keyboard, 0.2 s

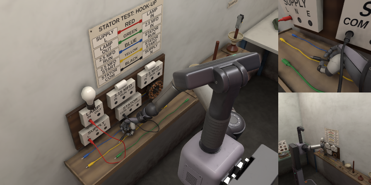R -88 1162 886, -33 73 -60, -79 14 60, 8, tips 15 25 90, 15 54 92, 5 36 62, -8 34 55. Base. Camera 1181, -1 70 72, 100 1 0

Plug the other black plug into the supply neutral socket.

> a11 f7 s5 e1
